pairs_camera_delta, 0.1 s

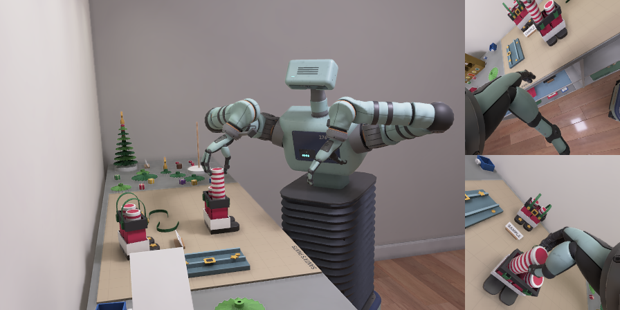R -47 50 1448, 3 98 21, -97 8 -23, 33, tips 13 16 104, 18 62 105, 3 61 105. L 297 62 1455, 28 87 40, 83 -43 36, 81, tips 12 31 89, 18 -110 89, 4 -111 91. Base. Camera 539, -3 -98 -20

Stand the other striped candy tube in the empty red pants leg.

R: position x=+1 y=+34 z=+7 rotation rx=+0.0 ry=+0.1 rz=-0.1 grip=-15 thumb thumb_x=+1 thumb_y=+13 thumb_z=-2 index index_x=+0 index_y=-9 index_z=-2 middle middle_x=+0 middle_y=-5 middle_z=-1 | L: position x=+0 y=+0 z=+0 rotation rx=-0.1 ry=+0.0 rz=+0.0 thumb thumb_x=+0 thumb_y=+0 thumb_z=+0 index index_x=+0 index_y=+0 index_z=+1 middle middle_x=+0 middle_y=+0 middle_z=+0 | base forward=+0 left=+0 turn_left=+0.0
